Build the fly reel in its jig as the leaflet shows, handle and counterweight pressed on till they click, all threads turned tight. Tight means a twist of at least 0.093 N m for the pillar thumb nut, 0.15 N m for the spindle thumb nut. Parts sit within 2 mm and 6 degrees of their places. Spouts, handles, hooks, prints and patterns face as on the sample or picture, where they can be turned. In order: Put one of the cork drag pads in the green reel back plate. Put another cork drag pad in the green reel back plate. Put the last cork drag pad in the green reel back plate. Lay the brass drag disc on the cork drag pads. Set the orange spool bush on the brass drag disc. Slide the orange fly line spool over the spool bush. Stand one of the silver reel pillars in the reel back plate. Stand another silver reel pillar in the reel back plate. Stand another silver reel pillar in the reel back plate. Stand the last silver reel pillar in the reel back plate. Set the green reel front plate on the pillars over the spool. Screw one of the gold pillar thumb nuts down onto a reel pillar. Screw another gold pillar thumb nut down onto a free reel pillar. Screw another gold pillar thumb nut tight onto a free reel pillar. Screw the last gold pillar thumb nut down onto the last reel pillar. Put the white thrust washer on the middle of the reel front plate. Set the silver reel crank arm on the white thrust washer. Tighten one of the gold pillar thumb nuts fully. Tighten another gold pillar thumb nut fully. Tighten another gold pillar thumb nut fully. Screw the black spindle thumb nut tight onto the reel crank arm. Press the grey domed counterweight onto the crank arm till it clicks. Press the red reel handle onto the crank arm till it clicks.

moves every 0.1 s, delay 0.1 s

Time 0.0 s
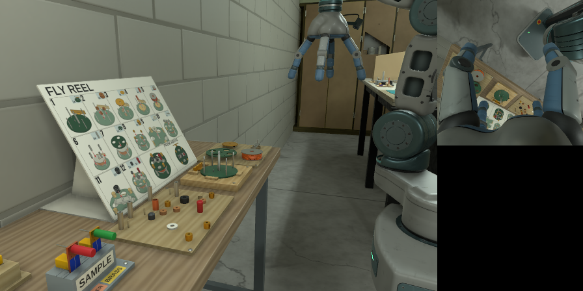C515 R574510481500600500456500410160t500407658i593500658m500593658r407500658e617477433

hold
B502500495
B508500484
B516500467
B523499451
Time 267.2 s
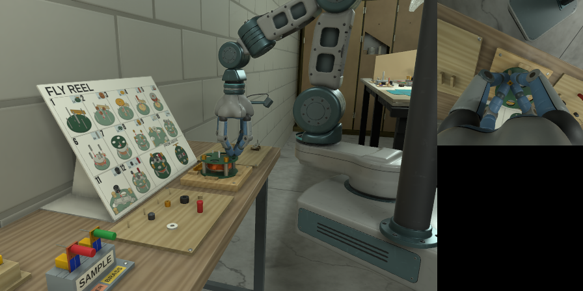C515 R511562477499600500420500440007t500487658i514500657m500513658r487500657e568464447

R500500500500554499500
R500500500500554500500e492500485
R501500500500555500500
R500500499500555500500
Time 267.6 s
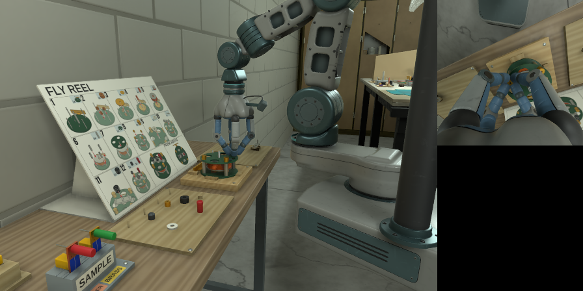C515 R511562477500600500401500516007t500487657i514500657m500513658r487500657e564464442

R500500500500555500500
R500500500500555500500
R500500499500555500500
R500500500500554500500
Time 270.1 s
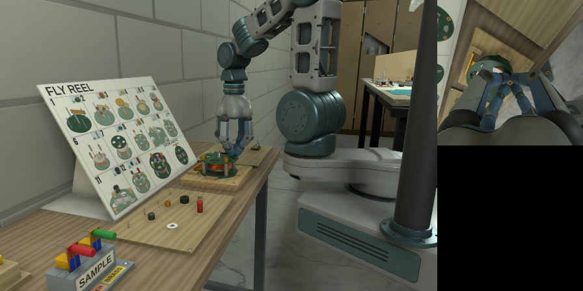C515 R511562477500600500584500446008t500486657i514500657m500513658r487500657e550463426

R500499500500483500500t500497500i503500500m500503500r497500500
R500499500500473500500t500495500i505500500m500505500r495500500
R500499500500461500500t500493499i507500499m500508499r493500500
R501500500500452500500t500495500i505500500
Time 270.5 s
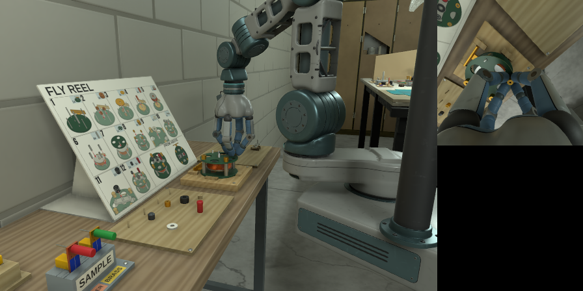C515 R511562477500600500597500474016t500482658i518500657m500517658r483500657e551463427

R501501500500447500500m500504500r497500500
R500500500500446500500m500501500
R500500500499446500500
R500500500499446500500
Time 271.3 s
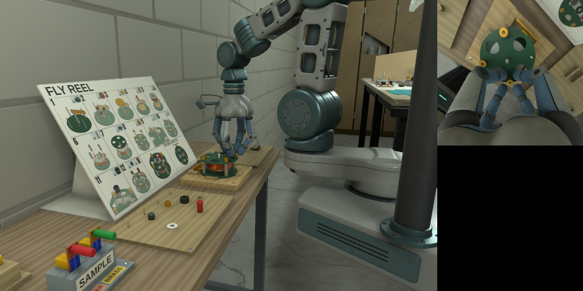C515 R511562477500600500527500596025t500478658i522500657m500522657r479500657e557463433

R501500500500446500500
R500500500499446500500
R500500500499446500500
R500500501500446500500
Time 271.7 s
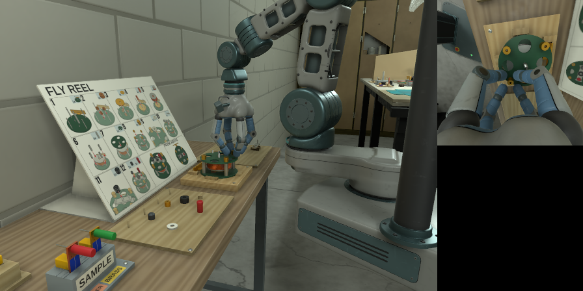C515 R511562477500600500450500587025t500478658i522500657m500522657r479500657e561464437

R501500500500446500500
R500500500500446500500
R500500500500446500500
R500500500500446500500
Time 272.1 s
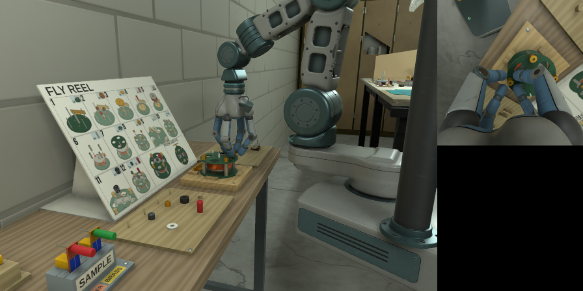C515 R511562477500600500403500525025t500478658i522500657m500522657r479500657e565464442

R500500500500446500500
R500500500500446500500
R500500500500446500500
R500500500500446500500
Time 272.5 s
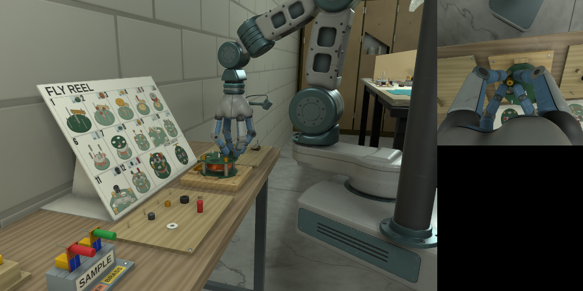C515 R511562477500600500414500448025t500478658i522500657m500522657r479500657e568464447

R500500500500446500500
R500500500500446500500
R500500500500446500500
R500500500500446500500
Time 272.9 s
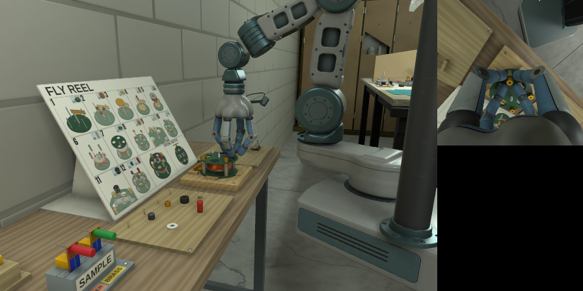C515 R511562477500600500477500403025t500478658i522500657m500522657r479500657e570463452

R500500500500446500500
R500499500500447500500
R500500500500453500500
R500500500500463500500
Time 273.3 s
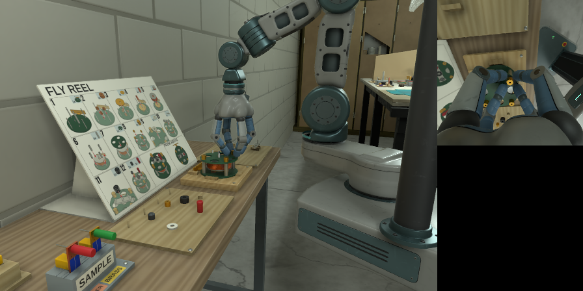C515 R511562477500600500552500414025t500478658i522500657m500522657r479500657e571463456

R500500500500479500500
R500500500499492500500
R500500500
hold
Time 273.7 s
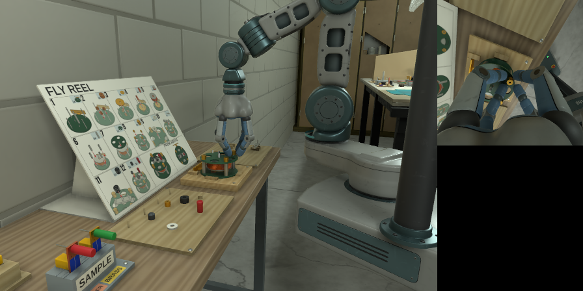C515 R511562477500600500573500432025t500478658i522500657m500522657r479500657e571463457

Rt500505500i495500500m500495500r504500500
hold
Rt500506500i495500500m500495500r504500500
Rt500506500i495500500m500495500r504500500
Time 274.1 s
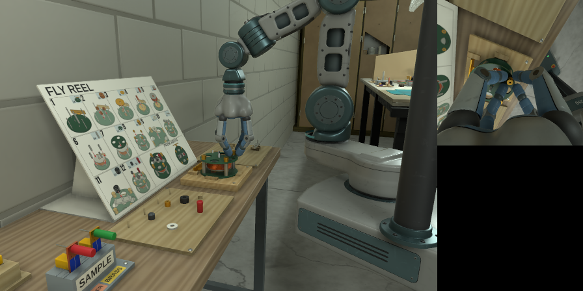C515 R511562477500600500573499431017t500482658i518500657m500518657r482500657e571463457

Rt500506500i495500500m500495500r504500500
Rt500501499i495500500m500495500r504500500
Ri500500499m500499500r505500500
Rt500504498i496500498m500496498r502500499
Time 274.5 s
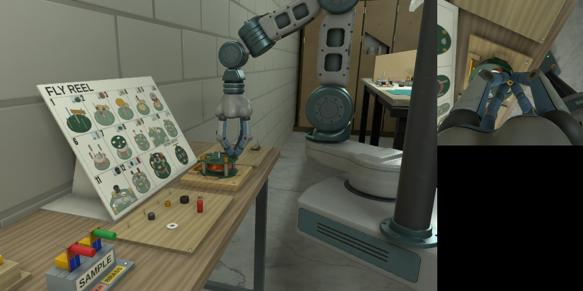C515 R511562477500600500573500431010t500486658i515500658m500515658r485500657e571463457

Rt500509497i491500495m500491495r507500496
Rt500512496i485500493m500486493r512500493
R501500500500502500500t500509496i488500494m500489494r510500494
R501500500500513500500r509500495
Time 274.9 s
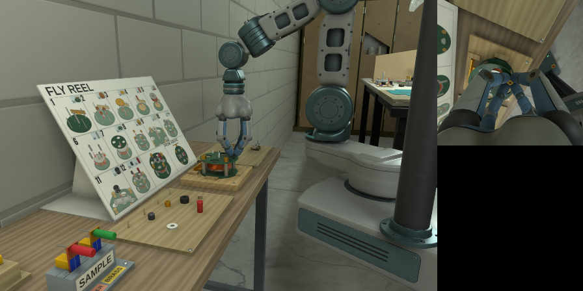C515 R511562477500600500573500431008t500487658i514500657m500514657r486500657e571463457

R500500500500525500500m500489494
R500500500500539500500t500510495i487500493m500487493r511500494
R500500500500549500500i486500492m500486492r513500493e497500488
R500500500500554500500t500511495i485500492m500485492
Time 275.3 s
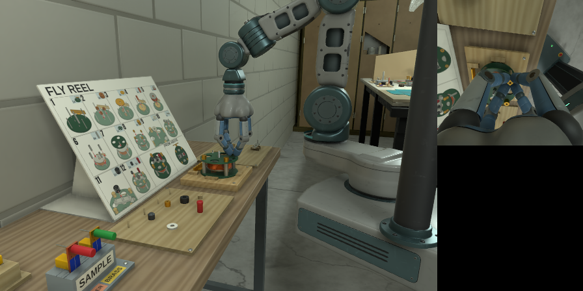C515 R511562477500600500537500407008t500487658i514500657m500514657r486500657e570463454

R500500499500555500500t500511494
R500500500500555500500
R500500500500555499500
R500500499500555499500
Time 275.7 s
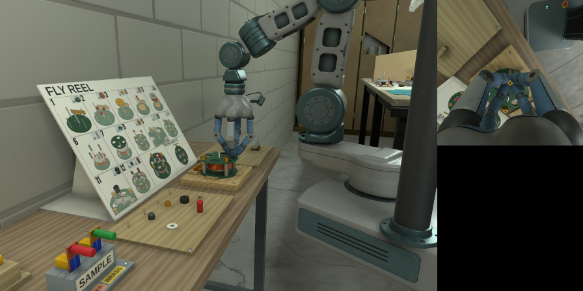C515 R511562477499600500459500409007t500487658i513500657m500514657r487500657e569463449

R500500500500554500500
R500500500500554500500
R500500500500555500500
R500500500500555500500
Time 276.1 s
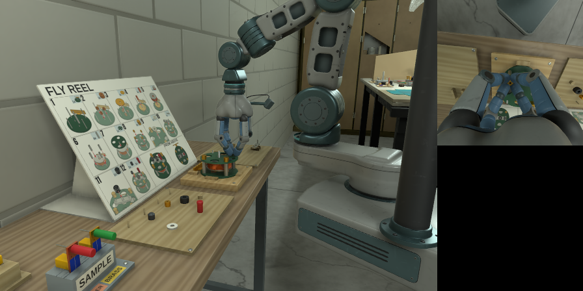C515 R511562477500600500406500466007t500487658i513500657m500514657r487500657e566464445

R500499500500555500500
R500499500500555500500
R500500500500555500500
R500500500500554500500
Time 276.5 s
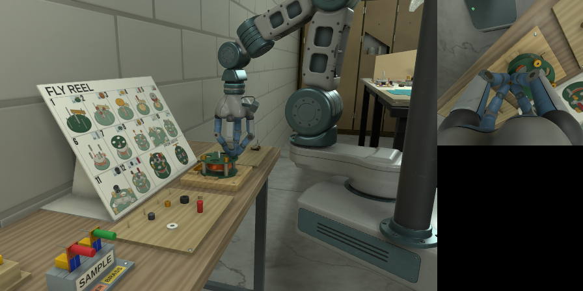C515 R511562477500600500411500545007t500487658i513500657m500514657r487500657e563464440

R500499500500554500500
R500499500500555500500
R500500500500555500500
R500500500500555500500
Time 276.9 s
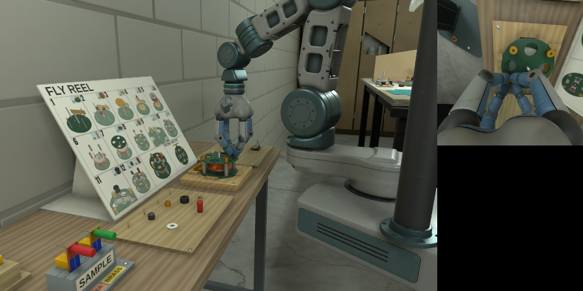C515 R511562477500600500470500595007t500487658i513500657m500514657r487500657e559464435

R500499500500555500500
R500499500500555500500
R500500500500554500500r514500492
R500500500500554500500
